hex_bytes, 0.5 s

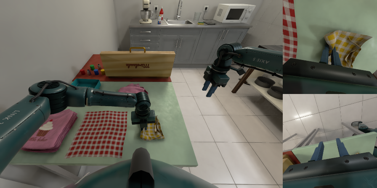R 339 377 423, -1 100 -1, -1 -1 -100, 40. L 13 534 307, 5 100 1, 100 -5 5, 9. Base. Head 0 43. Camera 1348, 0 68 73, 100 0 0

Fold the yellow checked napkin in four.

800800800800800800A3C7FA84971E8407EE7DBED2800800800800800
